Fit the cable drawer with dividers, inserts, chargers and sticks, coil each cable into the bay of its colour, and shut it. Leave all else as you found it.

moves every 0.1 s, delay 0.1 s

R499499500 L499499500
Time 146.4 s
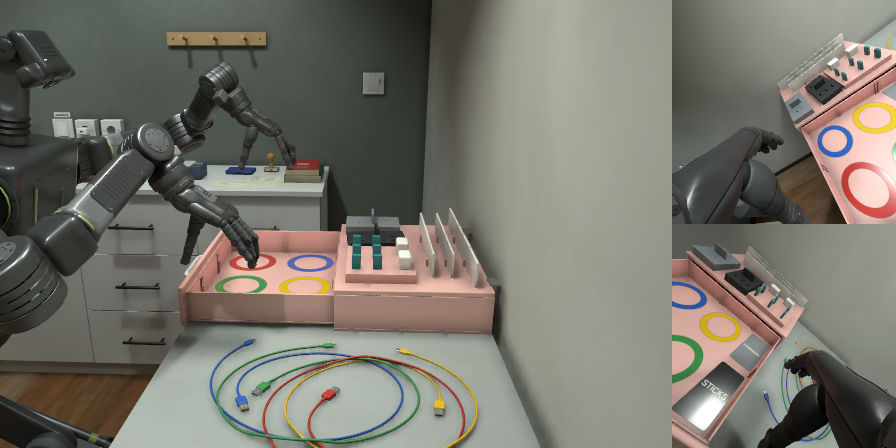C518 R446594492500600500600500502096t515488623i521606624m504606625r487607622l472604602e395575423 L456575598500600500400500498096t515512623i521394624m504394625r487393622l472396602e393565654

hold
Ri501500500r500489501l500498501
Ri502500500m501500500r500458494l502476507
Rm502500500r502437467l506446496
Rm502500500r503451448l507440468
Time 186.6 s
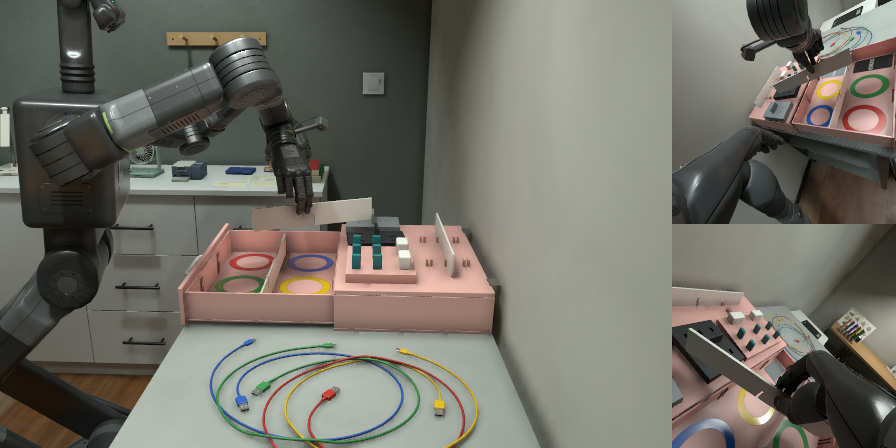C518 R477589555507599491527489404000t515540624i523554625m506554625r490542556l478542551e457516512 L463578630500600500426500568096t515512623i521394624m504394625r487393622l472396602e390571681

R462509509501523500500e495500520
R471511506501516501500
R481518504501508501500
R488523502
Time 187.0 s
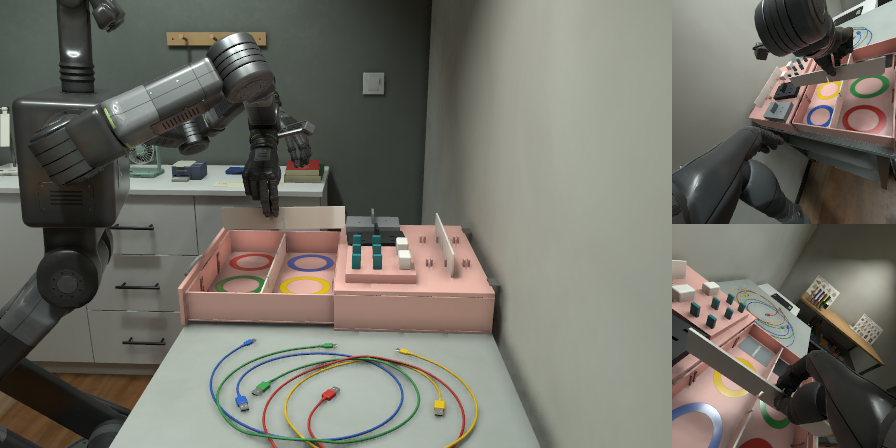C518 R461592559504599490497490401000t515540624i523554625m506554625r490542556l478542551e455515521 L463578630500600500426500568096t515512623i521394624m504394625r487393622l472396602e390570681

R493522501
R497517499e505515503
R499509499500501500500e505513500
hold
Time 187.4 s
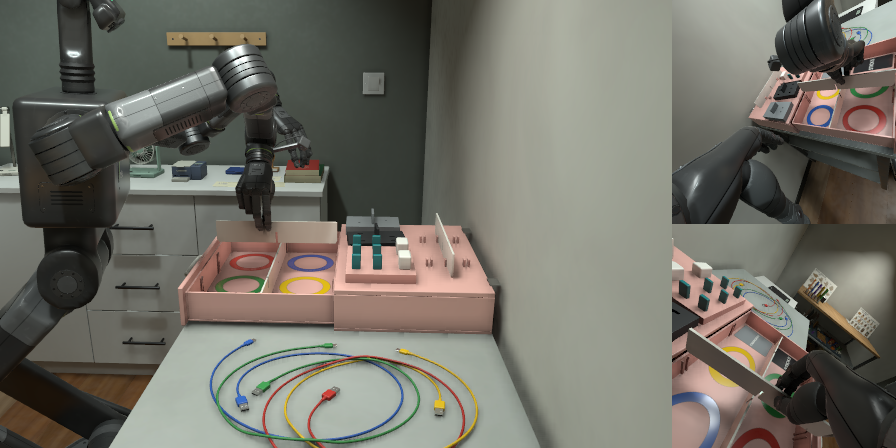C518 R458601560504599490495490401000t515540624i523554625m506554625r490542556l478542551e456520523 L463578630500600500426500568096t515512623i521394624m504394625r487393622l472396602e390570681

R500499499500500500500
hold
Rt501515495i498491497m500493497r500501500
Rl501499501
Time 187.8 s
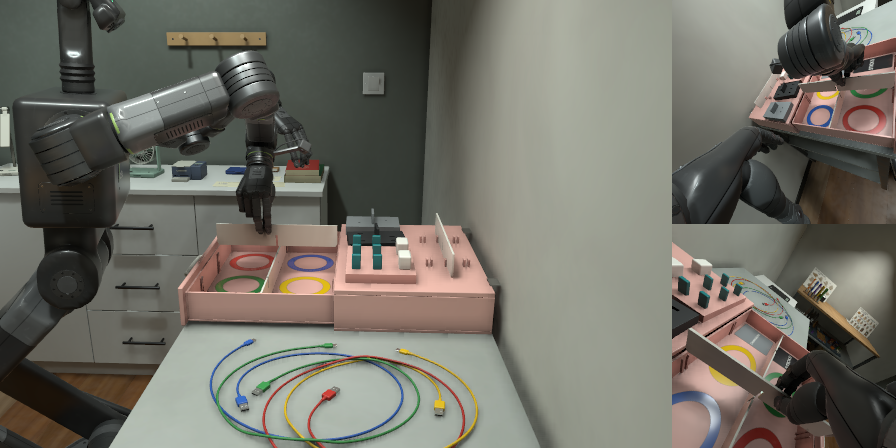C518 R458602560503599490494490401000t515540624i523554626m506554625r490543556l478542551e457522523 L463578630500600500426500568096t515512623i521394624m504394625r487393622l472396602e390570681

hold
hold
Rt502516494l501499501
hold
Rl501499501
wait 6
R499499498
hold
hold
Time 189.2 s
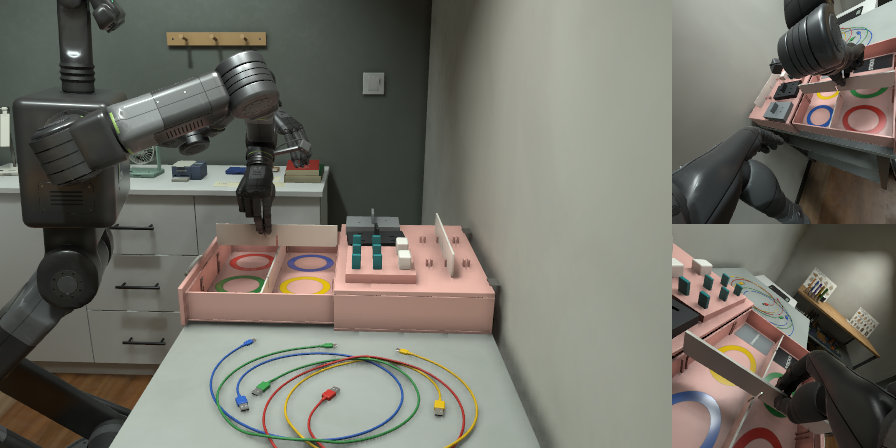C518 R458602560503599490494490401000t515540625i523554626m506554625r490543556l479540553e457522523 L463578630500600500426500568096t515512623i521394624m504394625r487393622l472396602e390570681

hold
R500499498500500498500
R500500496501500496500
R499501496501500496500
R499503497501500497500
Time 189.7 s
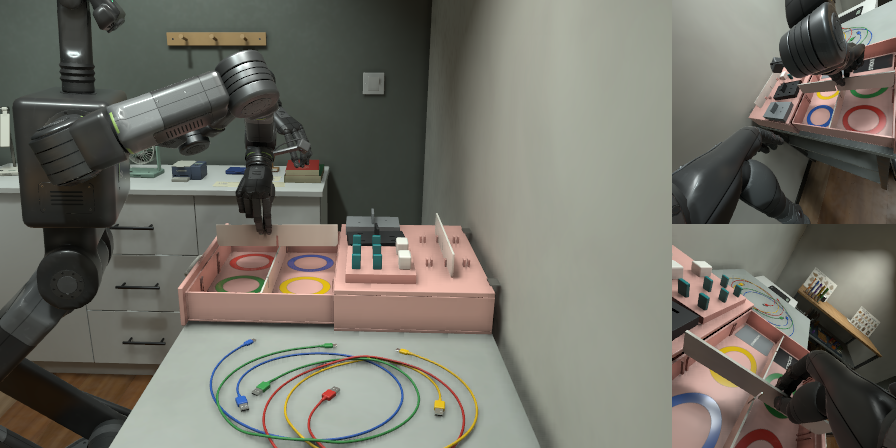C518 R459602559506599490494490401000t515540625i523554626m506554625r490543556l479540553e457522522 L463578630500600500426500568096t515512623i521394624m504394625r487393622l472396602e390570681

R499505498
R499505499
R498505499
R497505499
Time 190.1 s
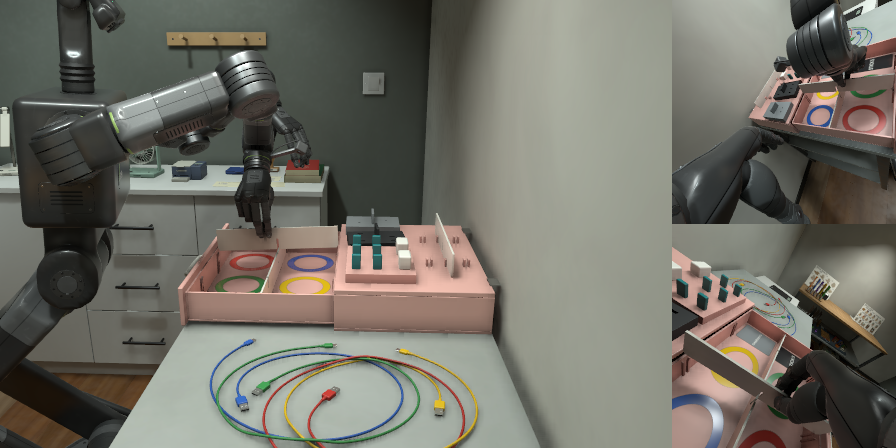C518 R459604559508599491494491401000t515540625i523554626m506554625r490543556l479540553e457522522 L463578630500600500426500568096t515512623i521394624m504394625r487393622l472396602e390570681

R497505499
R499505499
R499503499
hold
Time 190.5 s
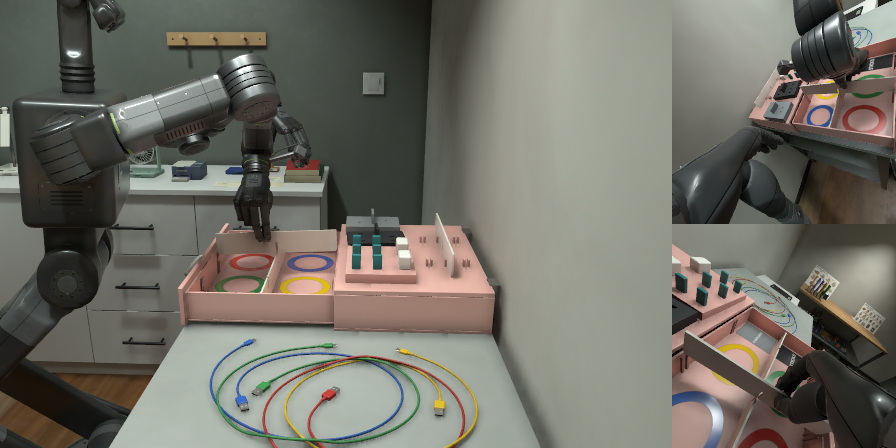C518 R458606559508599491494491401000t515540625i523554626m506554625r490543556l479540553e457523523 L463578630500600500426500568096t515512623i521394624m504394625r487393622l472396602e390570681

R499499499
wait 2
R499500499
R500502499500500501500
R500504499500500502500
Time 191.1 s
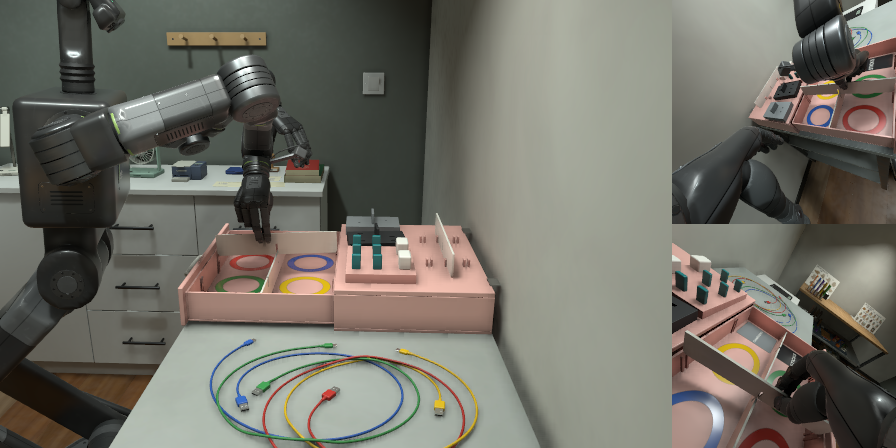C518 R458607559508599491494491401000t515540625i523554626m506554625r490543556l479540553e457524523 L463578630500600500426500568096t515512623i521394624m504394625r487393622l472396602e390570681

R500505499500500502500
R500505499501500502500
R500505499
R500505499500500501500
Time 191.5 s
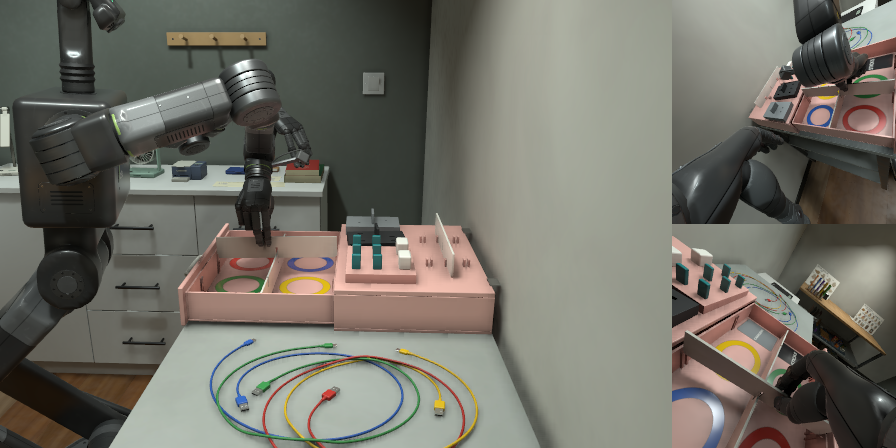C518 R458609559505599491494491401000t515540625i523554626m506554625r490543556l479540553e458526523 L463578630500600500426500568096t515512623i521394624m504394625r487393622l472396602e390570681

R500506498500500501500
R500506499500500501500
R499505499
R499505499
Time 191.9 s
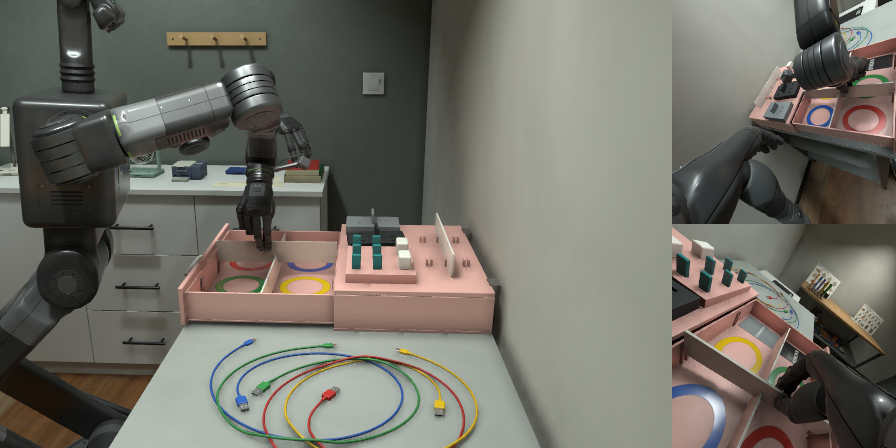C518 R458612559504600491494491401000t515540625i523554626m506554625r490543556l479540553e458528523 L463578630500600500426500568096t515512623i521394624m504394625r487393622l472396602e390570681

R499505498e502508500
R499505499e503510498
R499505499
R500505499
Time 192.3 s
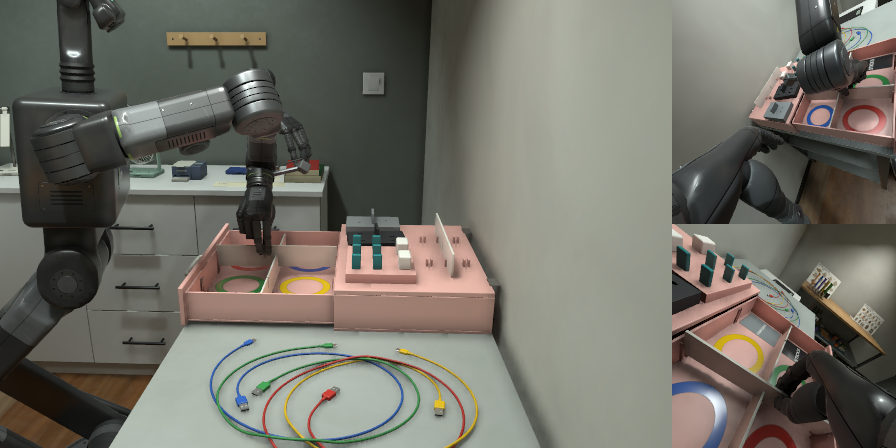C518 R458614559504600491494491401000t515540625i523554626m506554625r490543556l479540553e459530523 L463578630500600500426500568096t515512623i521394624m504394625r487393622l472396602e390570681

R500505499e502509499
R499505499
R499505499
R500505499
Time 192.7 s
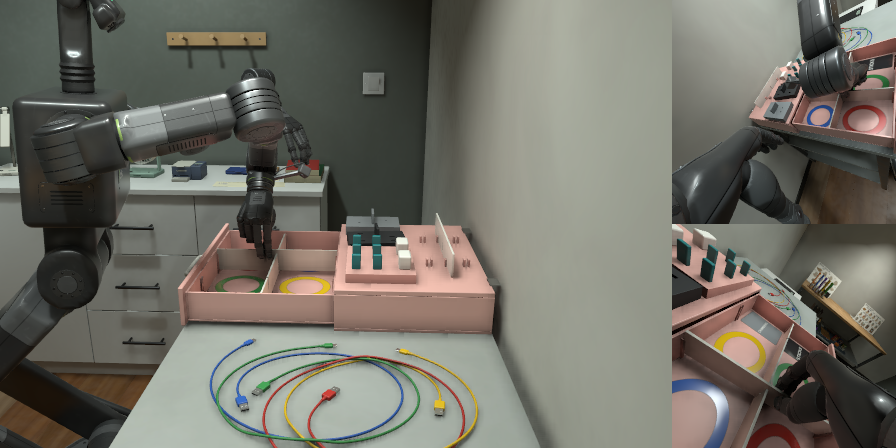C518 R458617559503600491494491401000t515540625i523554626m506554625r490543556l479540553e460534523 L463578630500600500426500568096t515512623i521394624m504394625r487393622l472396602e390570681

R500505499
R499504499
hold
hold
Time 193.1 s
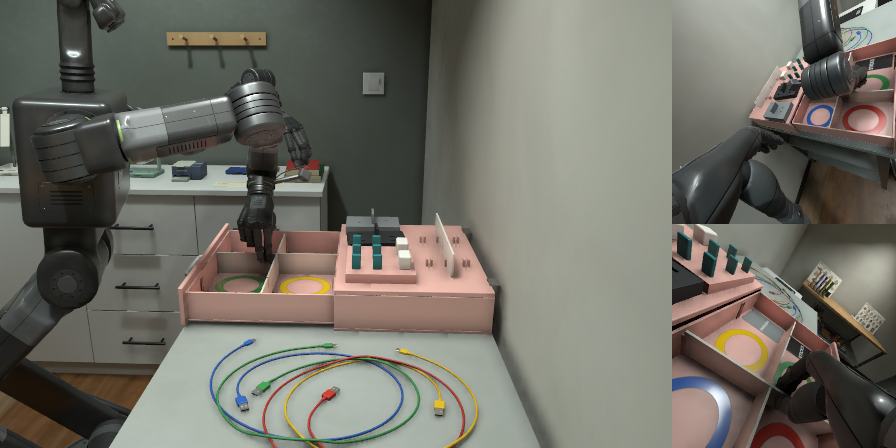C518 R458619559504600491494491401000t515540624i523554626m506554625r490543556l479540553e460535523 L463578630500600500426500568096t515512623i521394624m504394625r487393622l472396602e390570681

R499500499t501510497i499495498m500496498l500499501
R500499499t500502500i500499500m500499500l500500501
Rt500499500i500501500m500501500l500501500
R499499499t500499500i500502500m500502500l500501500
Rt500498500i500502500m500502500
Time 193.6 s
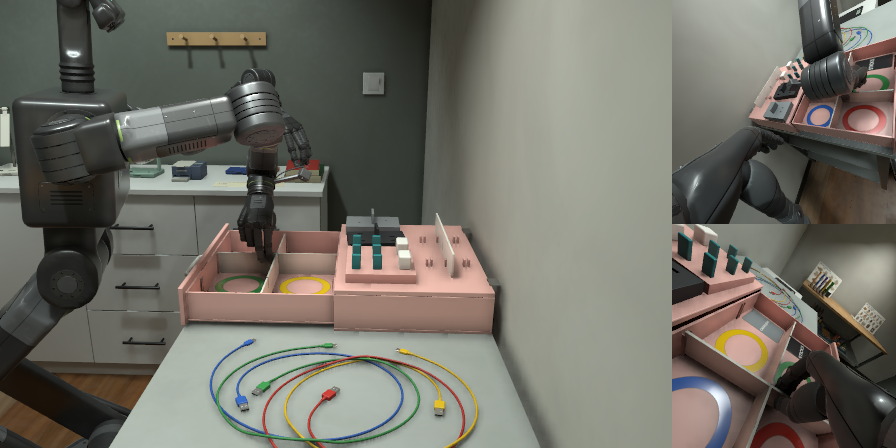C518 R458618559504600491494491401001t514538625i523555626m506555626r490543556l478540553e460535523 L463578630500600500426500568096t515512623i521394624m504394625r487393622l472396602e390570681

Rt500498500i500503500m500503500
Rt500493500i500507500m500507500r500498502l501500502
Rm500506500r500499503l501498503
Rr500498507l501498503
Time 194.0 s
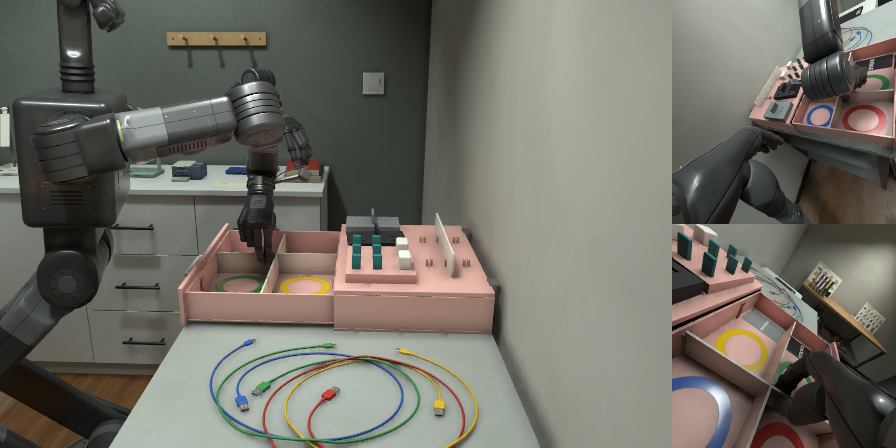C518 R458619559504600491494491401009t514535625i523559626m506559625r490543557l478540553e460535523 L463578630500600500426500568096t515512623i521394624m504394625r487393622l472396602e390570681

Rl501499503
Rr500500504
Rr500500502
R500495499t501501500i500499500m500499500r500500502l500500501
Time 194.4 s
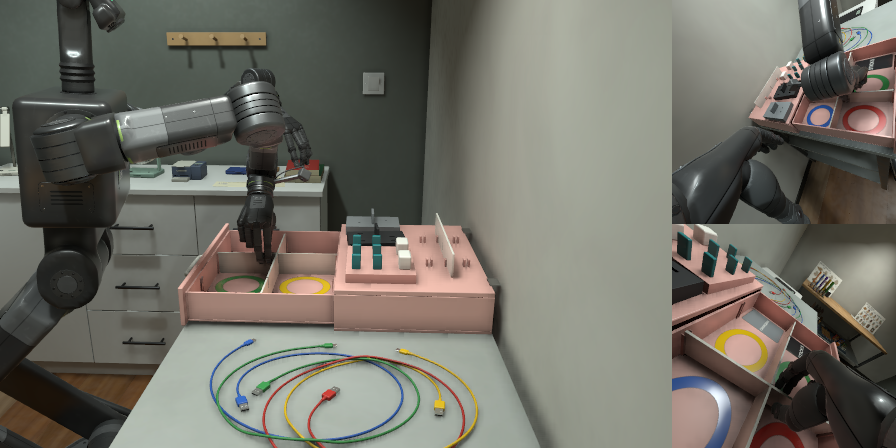C518 R458619559504600491494491401017t514531625i523563626m506563626r490541564l479538557e460535523 L463578630500600500426500568096t515512623i521394624m504394625r487393622l472396602e390570681

R500490499
R503480498l500501501
R509470496500499500500r500499501
R521467494500493500500l500501501
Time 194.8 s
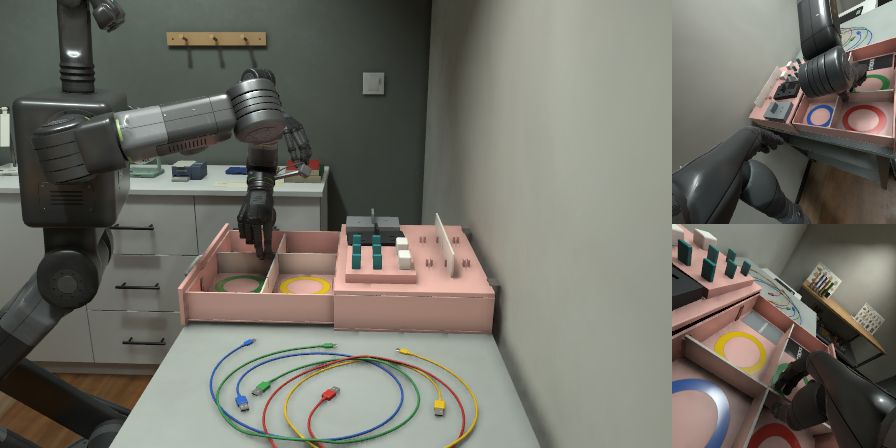C518 R459615559504600491494491401015t515532625i523562626m506562626r490541565l479538558e460533522 L463578630500600500426500568096t515512623i521394624m504394625r487393622l472396602e390570681

R534473491500483501500
R544481489499476500500
R551486487499473500500
R555488487499473500500
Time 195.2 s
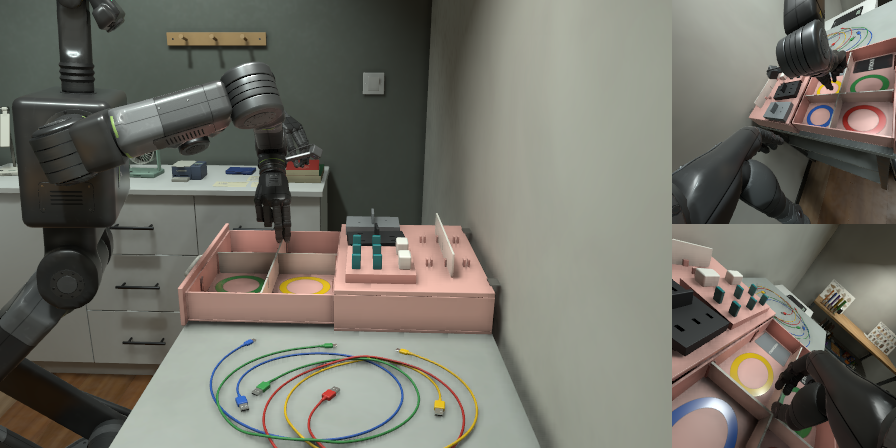C518 R471605556504600492513491401015t515532625i523562626m506562626r490540566l478539559e460526516 L463578630500600500426500568096t515512623i521394624m504394625r487393622l472396602e390570681

R557488486499473500500
R555488486499473500500e499489478
R555488486500473499500e499490478
R556488486500473499500
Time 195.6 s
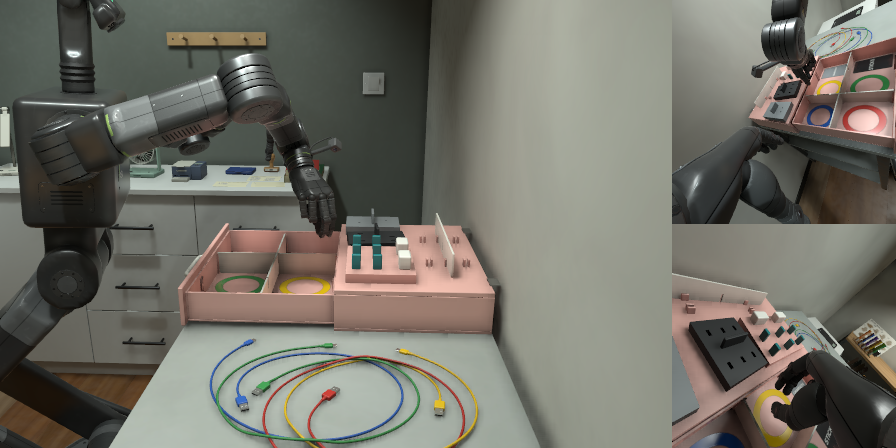C518 R493600551506599492548490413015t515532625i523562626m506562626r490540566l478539559e460522508 L463578630500600500426500568096t515512623i521394624m504394625r487393622l472396602e390570681

R556488486500473500500
R556488486500473500500
R556488486500473499500
R556488486500473499500
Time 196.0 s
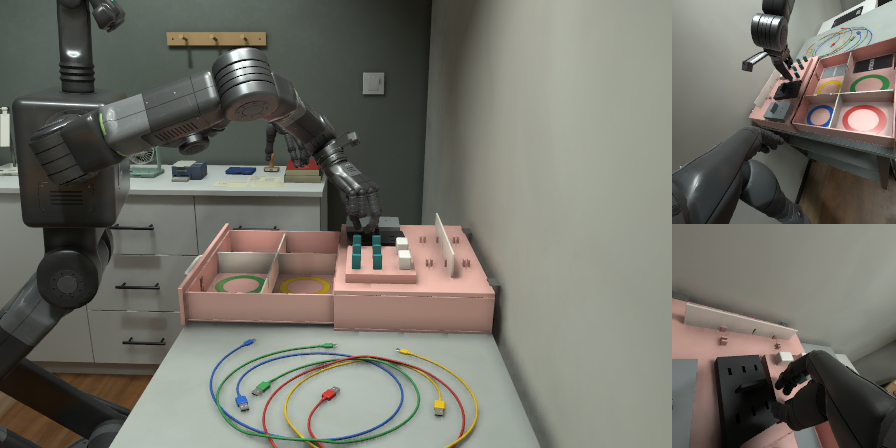C518 R518595545508600495579490439015t515532625i523562626m506562626r490540566l478539559e460521496 L463578630500600500426500568096t515512623i521394624m504394625r487393622l472396602e390570681

R556488486500473500500
R555488487500473500500
R554489487500473500500
R550494488500475499500
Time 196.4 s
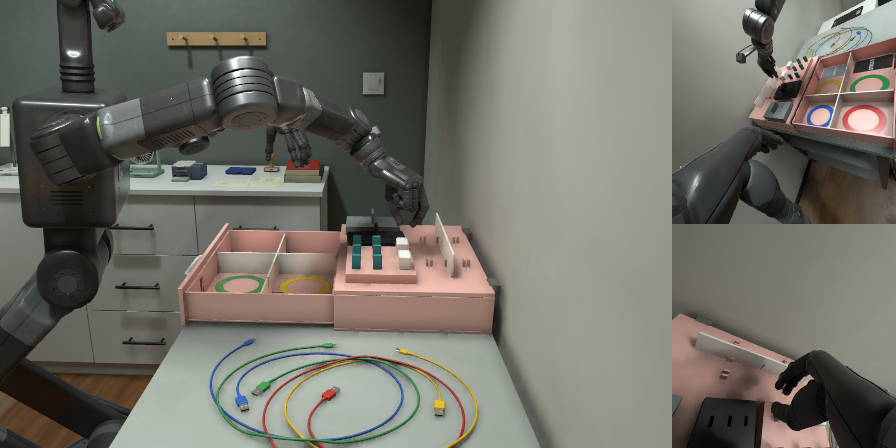C518 R537591541509600497594491467015t515532625i523562626m506562626r490540566l478539559e460524491 L463578630500600500426500568096t515512623i521394624m504394625r487393622l472396602e390570681

R542501489500480499500
R528508493501488499500
R513513497501494499500
R503512500
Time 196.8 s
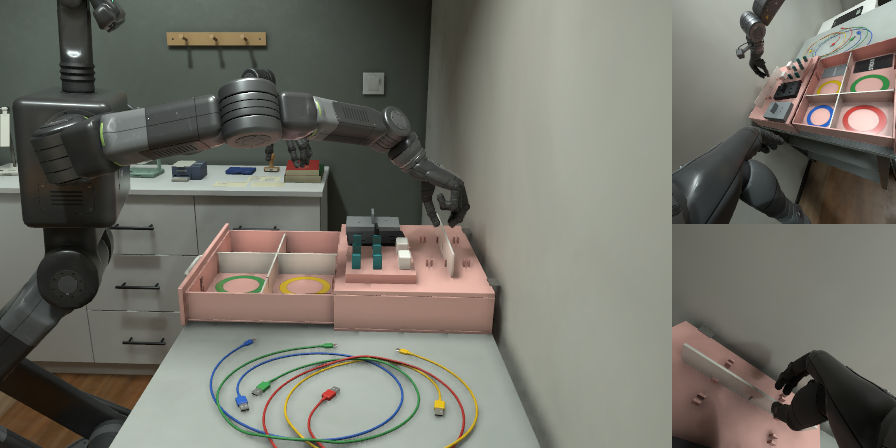C518 R554591536509600499599491494015t515532625i523562626m506562626r490540566l478539559e462532491 L463578630500600500426500568096t515512623i521394624m504394625r487393622l472396602e390570681

hold
hold
hold
hold
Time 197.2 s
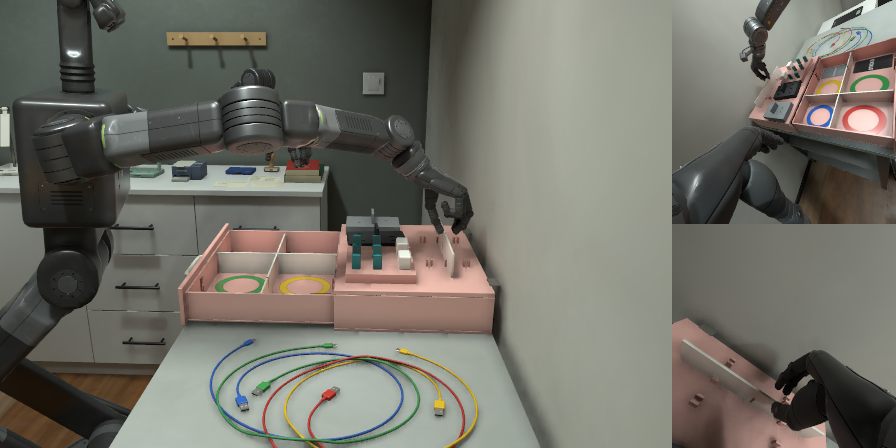C518 R555594536510600499599490495015t515532625i523562626m506562626r490540566l478539559e463534491 L463578630500600500426500568096t515512623i521394624m504394625r487393622l472396602e390570681

hold
R498505499
R497511499500501499500
R497516498
R498514499
R498508499
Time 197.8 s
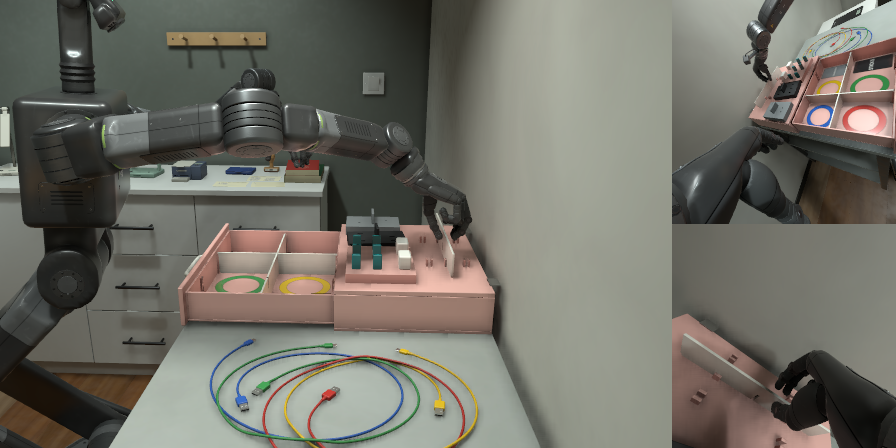C518 R554599536511599499599489495015t515532625i523562626m506562626r490540566l478539559e463536491 L463578630500600500426500568096t515512623i521394624m504394625r487393622l472396602e390570681

hold
R499499499
hold
hold
Rt500507500i500493500m500494500
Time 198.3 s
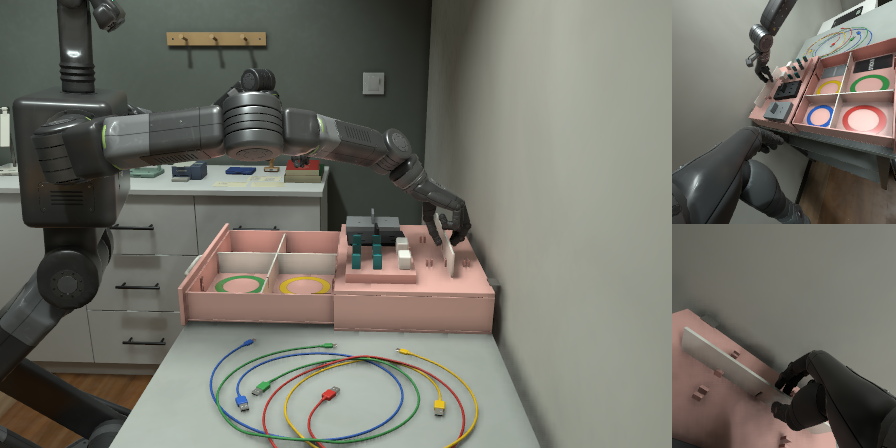C518 R554601536511599499599489495015t515532625i523562626m506562626r490540566l478539559e463536491 L463578630500600500426500568096t515512623i521394624m504394625r487393622l472396602e390570681

hold
Rt500507499i500492499m500494499
Rt500507499i500493499m500494499
Rt500501500i500497500m500495500
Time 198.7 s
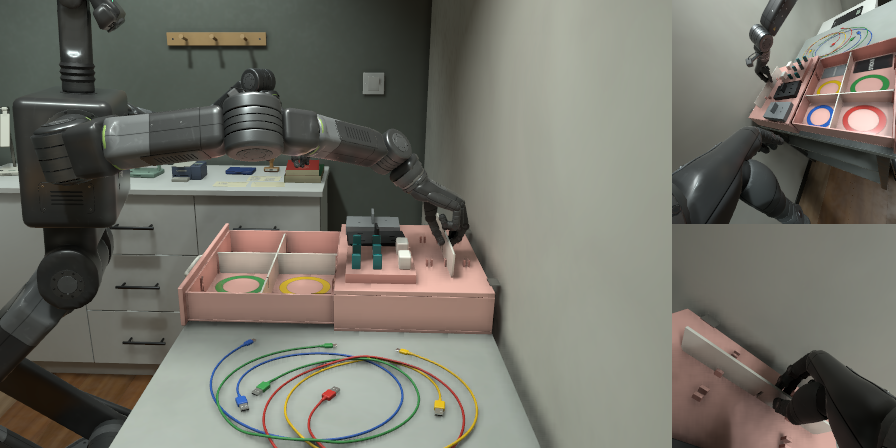C518 R554601536511599499599489495003t515538625i523555626m506556625r490540566l478539559e463536491 L463578630500600500426500568096t515512623i521394624m504394625r487393622l472396602e390570681

Rt500503499i500498499m500500499
Rt501510497i499496498m500498498r500500499l500500499
Rt501516494i498494497m499496497r500500497l501500497
Rt502518493i498492497m499493497
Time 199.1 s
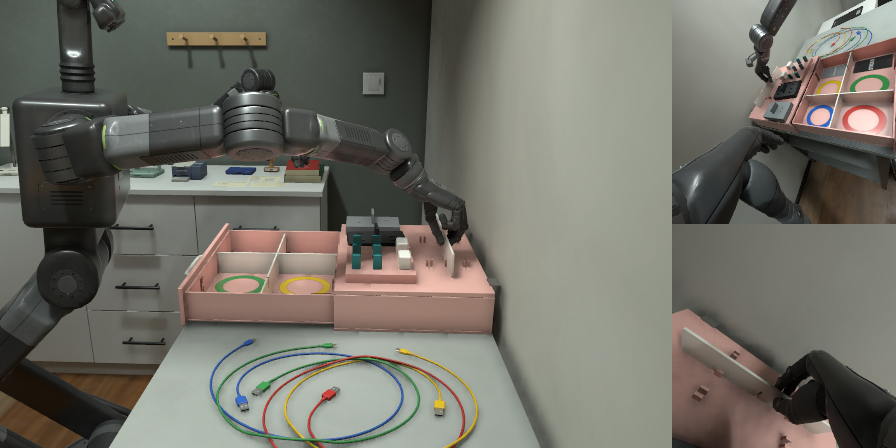C518 R554601536511599499599489495000t515539625i524554626m507555625r490540565l478539559e463536491 L463578630500600500426500568096t515512623i521394624m504394625r487393622l472396602e390570681

Ri498491497r500500497l501501497
R499495499t502516494r500500497
R499488499r500500497l500500498
R498476499i498491496r500500497l500500498
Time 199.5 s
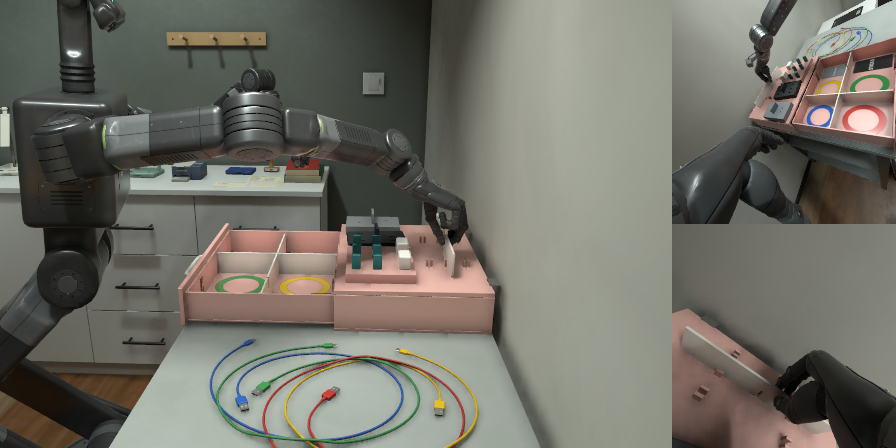C518 R554600536511599499599489495000t515540624i524554626m506555625r490540562l479540555e463536491 L463578630500600500426500568096t515512623i521394624m504394625r487393622l472396602e390570681

R494462499
R484458497501505500500r500501497l500501498
R469467495501513500500e491468489
R455481494501521500500
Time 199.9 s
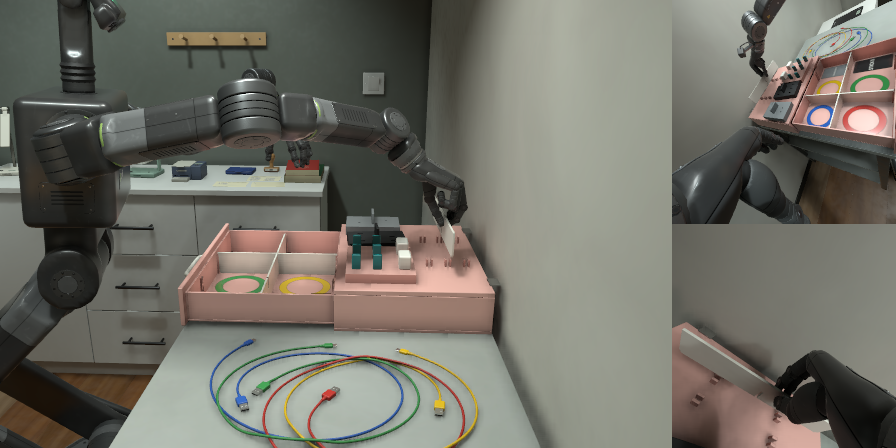C518 R552588536511599499599489493000t515540624i524554626m506554625r490540559l479540553e461529488 L463578630500600500426500568096t515512623i521394624m504394625r487393622l472396602e390570681

R445493493500527500500r500501499l500501499
R440499492500529500500
R438502491500529500500
R438503491501529500500r499501499
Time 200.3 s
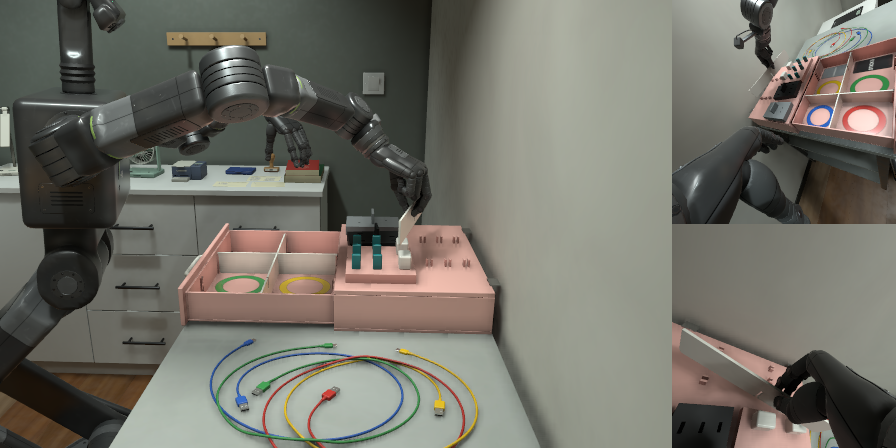C518 R532584534511599497591489461000t515540624i524554625m506554625r490541557l478541552e457518484 L463578630500600500426500568096t515512623i521394624m504394625r487393622l472396602e390570681

R437503491501529500500e495486506
R438502492501529500500
R437502492500529501500
R437503492500530501500
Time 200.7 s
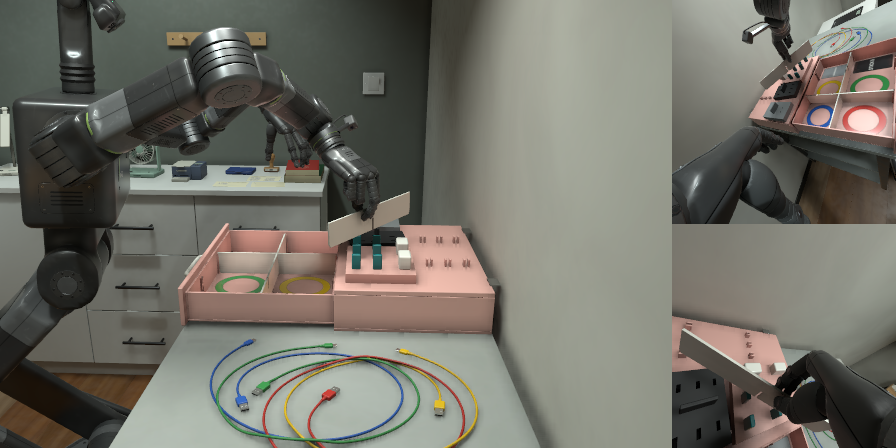C518 R505585530510599494566489426000t515540624i524554625m506554625r490542556l478542551e454511484 L463578630500600500426500568096t515512623i521394624m504394625r487393622l472396602e390570681

R437503492501530501500
R437503491501529500500e498494506
R438503491501529501500
R440504492500529501500
